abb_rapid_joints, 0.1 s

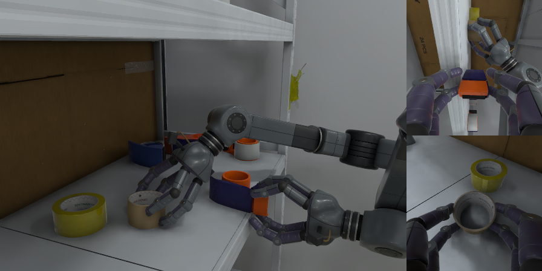R joints 87 31 -71 70 -90 57 -101, 824 36 1004, 51 55 -66, 73 -68 0, 74, tips 23 -46 175, 22 48 175, -22 42 175, -22 -39 175. L joints 140 2 -124 125 -146 86 136, 602 -70 1000, 99 -11 1, -1 0 100, 49, tips 22 34 176, 22 -34 176, -22 -37 176, -22 37 176. Torso joints 464. Camera 449 646 1359, 37 -89 -26, -92 -38 0
T_ROB_R: MoveAbsJ [86.6,30.7,-71.4,69.9,-90.1,56.7,-101.1], vmax, fine, tool0;
T_ROB_R: g_MoveTo 74.0;
T_ROB_R: Set_thumb [23.1,-45.6,175.1];
T_ROB_R: Set_index [22.1,47.6,175.4];
T_ROB_R: Set_middle [-22.1,41.7,175.2];
T_ROB_R: Set_ring [-22.1,-39.2,175.1];
T_ROB_L: MoveAbsJ [140.5,2.1,-124.1,125.3,-145.9,85.9,136.1], vmax, fine, tool0;
T_ROB_L: g_MoveTo 49.2;
T_ROB_L: Set_thumb [22.1,34.1,175.8];
T_ROB_L: Set_index [22.1,-34.3,175.6];
T_ROB_L: Set_middle [-22.1,-37.3,176.2];
T_ROB_L: Set_ring [-22.1,37.3,176.1];
Set_torso [464.4];

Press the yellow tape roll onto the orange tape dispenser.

T_ROB_R: MoveAbsJ [86.6,30.6,-71.4,69.6,-90.0,56.8,-101.2], vmax, fine, tool0;
T_ROB_R: g_MoveTo 73.9;
T_ROB_R: Set_thumb [23.1,-47.3,175.1];
T_ROB_R: Set_index [22.1,49.3,175.4];
T_ROB_R: Set_middle [-22.1,43.4,175.3];
T_ROB_R: Set_ring [-22.1,-40.9,175.2];
T_ROB_L: MoveAbsJ [140.4,2.1,-124.2,125.2,-145.8,85.6,135.8], vmax, fine, tool0;
T_ROB_L: g_MoveTo 49.5;
T_ROB_L: Set_thumb [22.1,34.4,175.9];
T_ROB_L: Set_index [22.1,-34.5,175.5];
T_ROB_L: Set_middle [-22.1,-3.3,165.2];
T_ROB_L: Set_ring [-22.1,-3.2,162.1];
